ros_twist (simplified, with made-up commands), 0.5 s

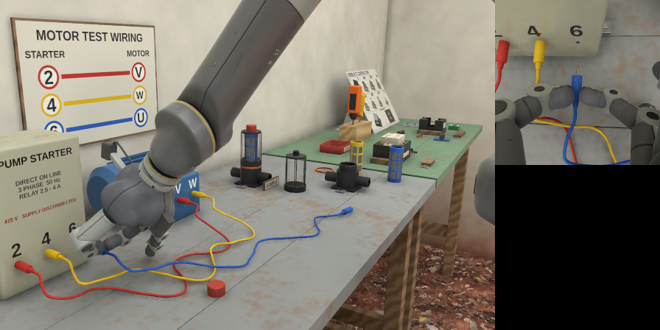R 642 409 54, 63 16 -76, 12 -99 -10, 5, tips 0 -16 158, 30 95 176, 0 12 161, -30 95 176. Base. Camera 21 794 372, 62 -75 -25, -77 -64 1

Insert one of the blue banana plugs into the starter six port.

twist: {linear: {x: 0.005, y: 0.000, z: -0.004}, angular: {x: 0.00, y: 0.00, z: 0.00}}
gripper: {position: 0.000}
thumb: {thumb_x: 0.000, thumb_y: -0.024, thumb_z: 0.020}
index: {index_x: 0.000, index_y: -0.011, index_z: 0.004}
middle: {middle_x: 0.000, middle_y: 0.034, middle_z: 0.037}
ring: {ring_x: 0.000, ring_y: -0.011, ring_z: 0.003}
cmd_vel: {linear: {x: 0.000, y: 0.000}, angular: {z: 0.000}}
